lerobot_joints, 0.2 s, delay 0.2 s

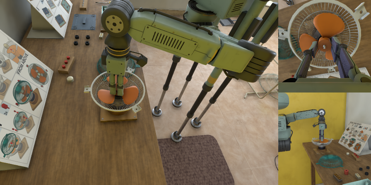R joints -69 107 74 108 -111 -99 -4, 662 91 131, 0 0 -100, 62 78 0, 38. Torso joints 578. Base. Camera 844 437 575, -40 -50 -77, -84 53 10
{"j1.pos": -69.0, "j2.pos": 106.6, "j3.pos": 74.4, "j4.pos": 108.0, "j5.pos": -110.8, "j6.pos": -98.9, "j7.pos": -4.2, "grip.pos": 31, "t1.pos": 577.5, "forward.pos": 0.0, "left.pos": 0.0, "turn_left.pos": 0.0}

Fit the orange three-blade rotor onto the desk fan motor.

{"j1.pos": -69.0, "j2.pos": 106.6, "j3.pos": 74.4, "j4.pos": 108.0, "j5.pos": -110.8, "j6.pos": -98.9, "j7.pos": -4.2, "grip.pos": 39, "t1.pos": 577.5, "forward.pos": -0.1, "left.pos": 0.0, "turn_left.pos": 0.0}
